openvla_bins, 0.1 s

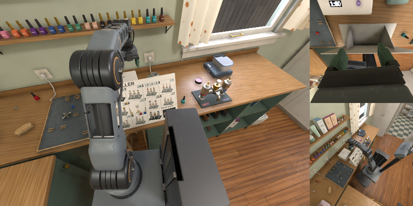R -141 -207 687, 0 62 79, 90 -34 27, 79. Base. Head -95 52. Camera 739, 0 -62 -79

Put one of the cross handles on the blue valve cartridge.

120 129 128 128 126 125 215 128 128 128 128 128
